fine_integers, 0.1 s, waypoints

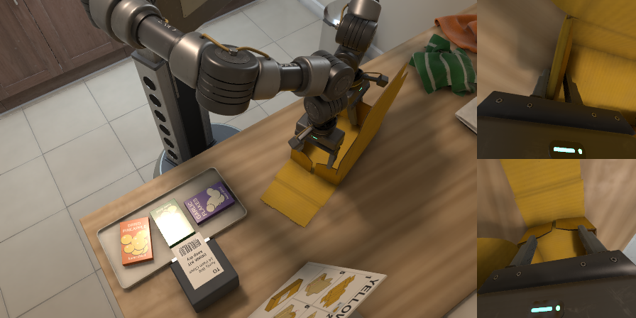R 557 -116 944, 0 0 -100, -100 0 0, 81. L 565 115 884, 33 1 -94, 2 -100 0, 28. Base. Camera 790 -677 1825, -37 41 -83, 79 61 -5
55654,-11561,94419,-22240,22131,-14,8059,56499,11490,88352,-30920,-314,-5269,2845,0,0,0

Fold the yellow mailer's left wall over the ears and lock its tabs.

55612,-11691,93320,-22265,22149,-47,8091,56764,11970,88082,-30837,-185,-5962,2346,-4,0,0
